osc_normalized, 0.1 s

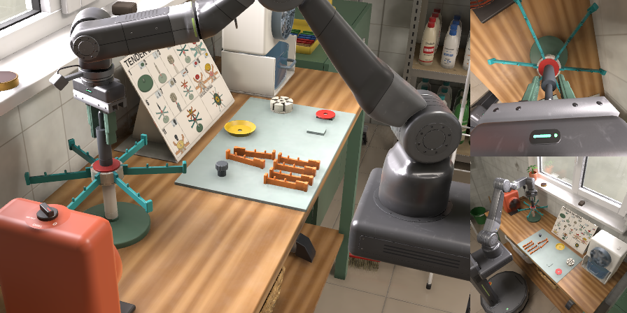R 683 216 234, 0 0 -100, 94 -34 0, 38. Base. Camera 2 1255 859, 31 -82 -49, -94 -35 1

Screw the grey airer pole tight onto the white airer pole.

[0.001, 0.003, 0.001, 0.000, 0.001, 0.311, 0.31, 0.000, 0.000, 0.000]
